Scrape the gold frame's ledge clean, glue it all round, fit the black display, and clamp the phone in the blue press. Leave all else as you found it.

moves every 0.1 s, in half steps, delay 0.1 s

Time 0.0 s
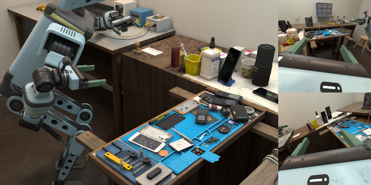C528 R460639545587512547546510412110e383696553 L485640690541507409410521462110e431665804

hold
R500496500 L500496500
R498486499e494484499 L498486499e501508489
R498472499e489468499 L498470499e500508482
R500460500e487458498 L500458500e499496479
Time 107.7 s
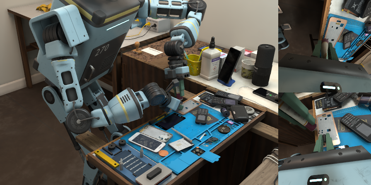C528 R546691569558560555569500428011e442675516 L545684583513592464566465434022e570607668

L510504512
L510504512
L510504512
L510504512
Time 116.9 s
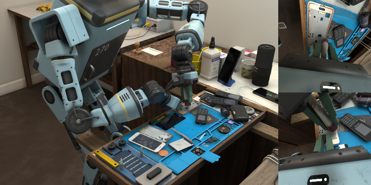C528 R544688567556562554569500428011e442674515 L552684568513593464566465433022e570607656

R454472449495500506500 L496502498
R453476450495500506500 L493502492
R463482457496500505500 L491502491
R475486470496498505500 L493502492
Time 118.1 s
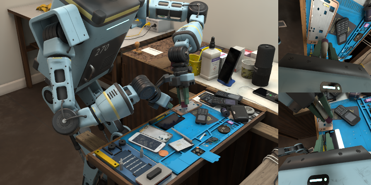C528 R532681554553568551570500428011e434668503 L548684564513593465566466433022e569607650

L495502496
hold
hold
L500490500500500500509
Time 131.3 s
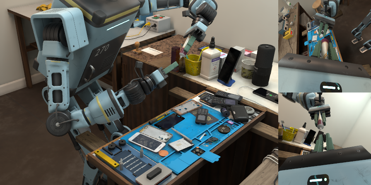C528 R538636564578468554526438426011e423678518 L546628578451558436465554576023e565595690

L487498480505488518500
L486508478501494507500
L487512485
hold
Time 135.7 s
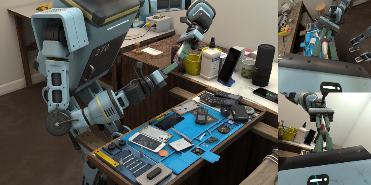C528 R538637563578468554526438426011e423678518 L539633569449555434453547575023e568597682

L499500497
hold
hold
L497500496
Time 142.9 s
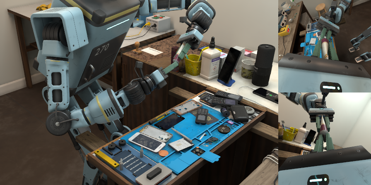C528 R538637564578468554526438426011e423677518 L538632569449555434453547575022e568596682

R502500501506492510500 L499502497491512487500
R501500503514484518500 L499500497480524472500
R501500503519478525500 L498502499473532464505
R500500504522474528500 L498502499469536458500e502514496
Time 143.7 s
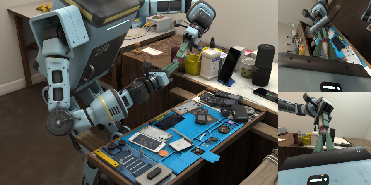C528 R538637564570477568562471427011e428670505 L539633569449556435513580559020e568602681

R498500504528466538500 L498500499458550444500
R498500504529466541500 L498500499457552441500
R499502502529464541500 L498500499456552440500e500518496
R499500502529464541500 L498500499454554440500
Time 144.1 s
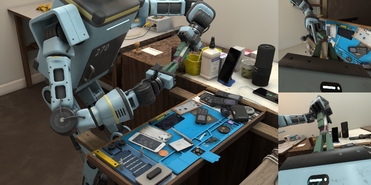C528 R537637564557480579582506443011e433665500 L538633568450558436562576520020e568606680

R499500502530464544500 L498498499455556438500
R499500502532462544500 L498498499453556437500e500518496
R500500500532464544500 L498500499453554437500
R500500500530464544500 L498500499453556437500
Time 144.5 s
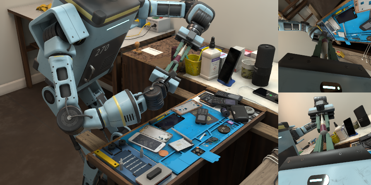C528 R536637565540475588586543473011e439663498 L538633568451559436587537468020e568609680

R500498500530464544500 L497498501455556438500
R500500500530464544500 L497500501454554440500e497516501
R500500500530466544500 L497500501454554440500
R500500500529468541500 L497500501456552440500
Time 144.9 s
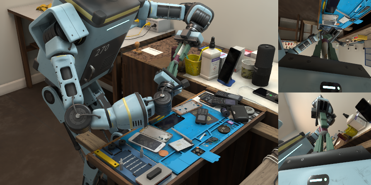C528 R536636565525465590570571508011e446662499 L538633568453559435570481432020e568614680

R501500498528468538500 L497500501458550444500
R503500499526468537500 L497500501459548447500e496514503
R503500499524470536500 L497500501460546449500
R503500499523472536500 L497500501464544451500
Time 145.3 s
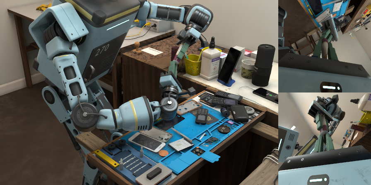C528 R536636565515452586543582539011e451662502 L538633568454559434526437427020e567617680

R502500496522476533500 L497500501467540455500
R502500496521478530500 L496498500467538457500
R504500497520478528500 L497500501471534464500
R503500499517482524500 L497500501476530468500e498508499
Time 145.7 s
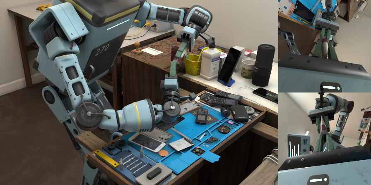C528 R535635565511441580514580558011e454663505 L538633568454558433482420443020e566621680

R503502499510490516500 L497500501485520481500
L497500501495508493500
L497498501498502499500
hold
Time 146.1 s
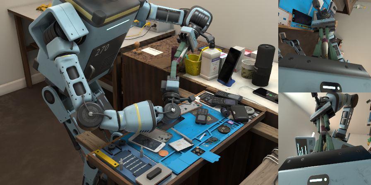C528 R536635564511437577503577563011e454664506 L538633568454557432467418453020e566622680

hold
L501496503
L502494505
L504494506
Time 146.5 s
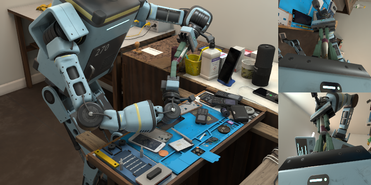C528 R536635565511437577503577563011e454664506 L538633569453557432466418454020e566622680

hold
hold
R500504496
R500504496500500500515
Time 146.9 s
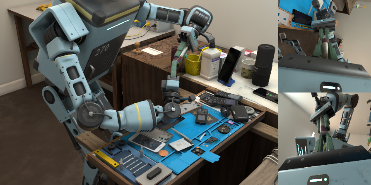C528 R536635565511437577503577563011e455664506 L538632569453557432466418454020e566622680

hold
hold
hold
hold
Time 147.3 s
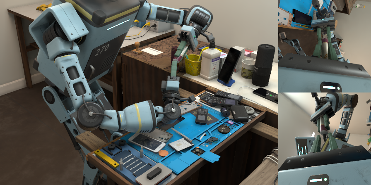C528 R536636564511437577503577563026e455664506 L539632569453557433467418454020e566622680

R495504496495502496500
R493508492493506492500
R494506495487510485500
R496504500481512480503
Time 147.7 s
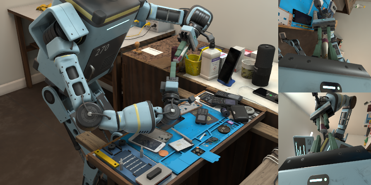C528 R535637563511439579508579560026e454663505 L539632569453557433467418454020e566622680

R497502501477512478500
R497502501478514476500
R496502503478514476500e496484480
R498502504478514476500
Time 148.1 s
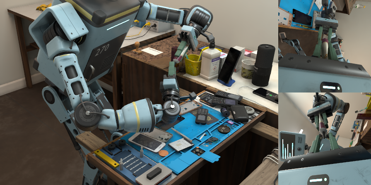C528 R534637564510451587527585545029e453661502 L539632569453557433467418454020e566622680

R501502503477514475500
R499502502475516474503
R499500502470520470500
R501500503467522464504
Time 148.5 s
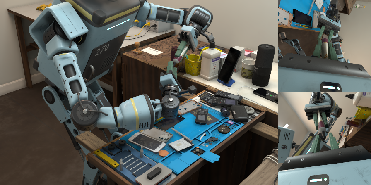C528 R534637564512466593547584525029e452658498 L539632569453557433467418454020e566622680

R501502503462524459500
R501504503460526458506
R502502501461526456500
R504500500459526456500
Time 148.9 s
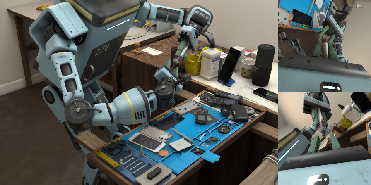C528 R534638565523488597572568491035e448654493 L539632569453557433467418454020e566622680

R504500500458526457500
R504500500460526458503e477470469
R504498500462524459500
R507496499464522460500
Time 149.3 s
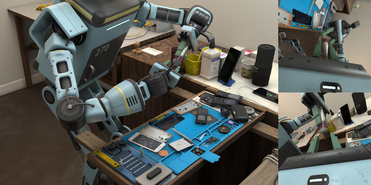C528 R536638565541507591585535460038e443649487 L539632569453557433467418454020e566622680

R506494501468520466500
R507494504476516472500
R510492507485512481500
R512488512489508490500
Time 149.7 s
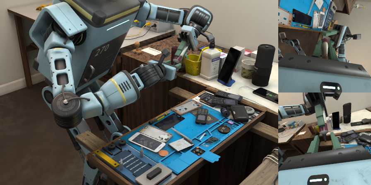C528 R537636565555514582583504444038e441643482 L539632569453557433467418454020e566622680

R514484518
R513484520498500499497
R507492512
R503498504500500500497
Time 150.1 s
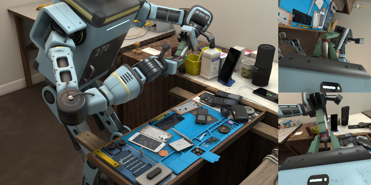C528 R540633569557516580581500442035e445639482 L539632569453557433467418454020e566622680

hold
R500500500500500500497
hold
R500500500500500500497
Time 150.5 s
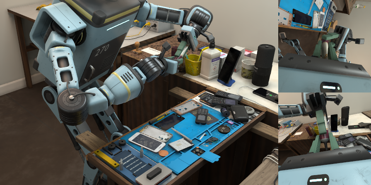C528 R540633569557516580581500442029e446639482 L539632569453557433467418454020e566622680

hold
R500500500500500500497
hold
hold
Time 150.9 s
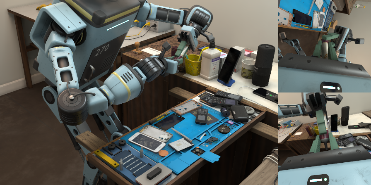C528 R540633569557516580581500442027e446639482 L539632569453557433467418454020e566622680

L500500500500500500520
hold
hold
R500500500500500500497
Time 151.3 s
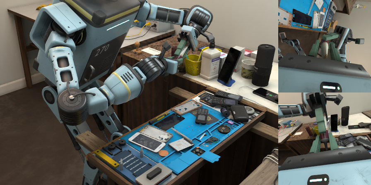C528 R540633569557516580581500442026e446639482 L539632569453557432467418454040e566622680

R500500500500500500497
hold
R500498500500500500497
hold
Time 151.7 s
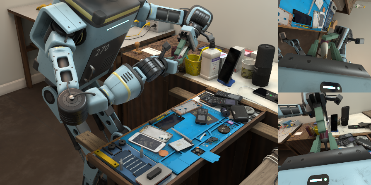C528 R540633569557516580581500442025e446639482 L539632569453557433467418454040e566622680

R498500499500500500497 L504494506
L513484520
R496504494 L523470536
R489512486 L531460546e494476539
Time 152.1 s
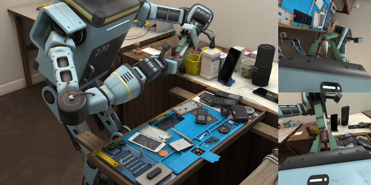C528 R540633568557516580581500442025e446639482 L540630572453557433467418454040e566621682

R489524477499502502500 L534458552505496504500e491470545
R494534475496508507500 L531460555510488512500
R505540480492516516500 L527466553516480517500
R518540495489520522500 L521474548521478521500
